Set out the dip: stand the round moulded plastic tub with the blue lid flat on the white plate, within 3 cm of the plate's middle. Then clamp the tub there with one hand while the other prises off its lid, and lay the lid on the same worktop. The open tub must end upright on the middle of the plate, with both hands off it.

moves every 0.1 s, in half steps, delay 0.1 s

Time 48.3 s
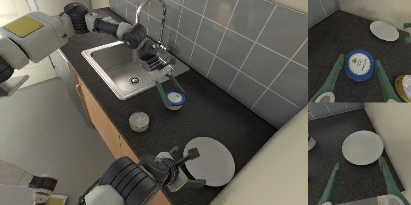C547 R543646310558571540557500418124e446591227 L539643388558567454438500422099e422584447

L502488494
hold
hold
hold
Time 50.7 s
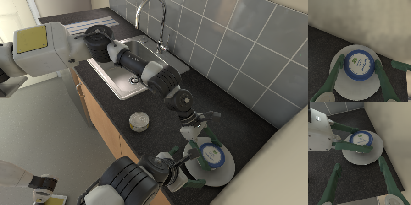C547 R543646310558571540557500418124e446591226 L568647319560567457441500419099e458584394

hold
L497498500
hold
hold
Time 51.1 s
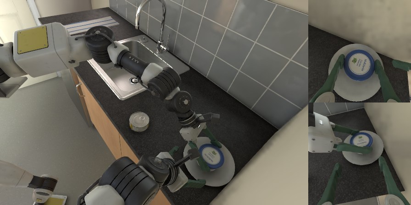C547 R543646310558571540557500418124e446591227 L568648319560567457441500419099e458585394

hold
L502500501500500500525
Le500492497
hold
hold
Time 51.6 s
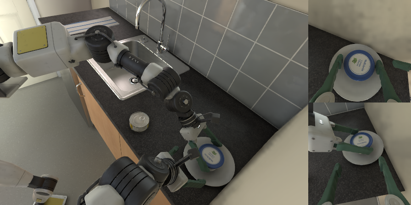C547 R543646310558571540557500418124e446591227 L568648319560567457441501419122e458584394

hold
hold
R506500502503498497500 L498496499
R519502508510496488500 L497484497
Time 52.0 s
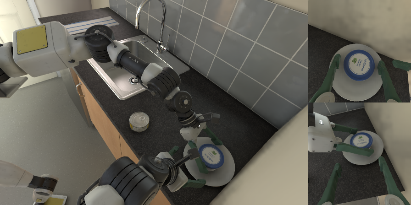C547 R543646310558570541558500418124e446591226 L568648319560567457441500419124e458583394

R532506511516494480500 L497478497
R535508511519492477500
R534504512520492475500 L500498500
R534504515520492475500
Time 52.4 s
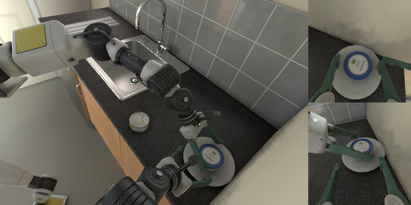C547 R550647313566555552562501421124e446601219 L567645319560567457441500419124e458582394

R533504514520492475500
R533504514520494475500
R529504508518496478500
R515504504510496488500
